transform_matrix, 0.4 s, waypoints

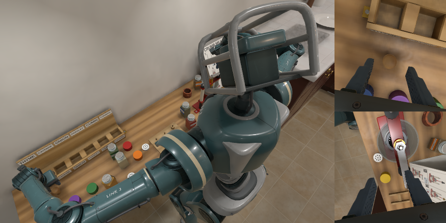R 341 -351 273, 0 0 -100, 100 -1 0, 48. L 439 626 82, 25 1 -97, 2 -100 0, 55. Base. Camera -130 390 905, 52 -39 -76, -64 -77 -4
right matrix: 0.010 1.000 0.002 0.341 1.000 -0.010 0.002 -0.351 0.002 0.002 -1.000 0.273; gripper: 0.048
left matrix: 0.967 0.018 0.254 0.439 0.016 -1.000 0.009 0.626 0.255 -0.005 -0.967 0.082; gripper: 0.055
base: 0.000 0.000 0.000

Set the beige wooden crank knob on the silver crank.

right matrix: 0.010 1.000 0.001 0.341 1.000 -0.010 0.002 -0.351 0.002 0.001 -1.000 0.273
left matrix: 0.967 0.018 0.253 0.445 0.016 -1.000 0.010 0.626 0.253 -0.005 -0.967 0.040
